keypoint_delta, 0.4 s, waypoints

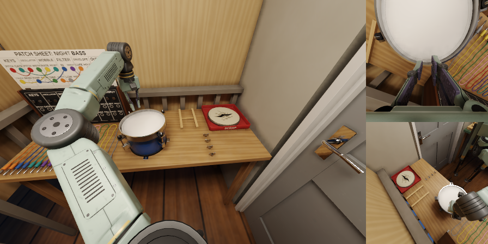R -252 335 555, 0 100 0, -82 0 -57, 21. Head -16 39. Camera 532, 0 63 78, 100 0 0

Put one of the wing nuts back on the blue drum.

R642501471489499511511499490
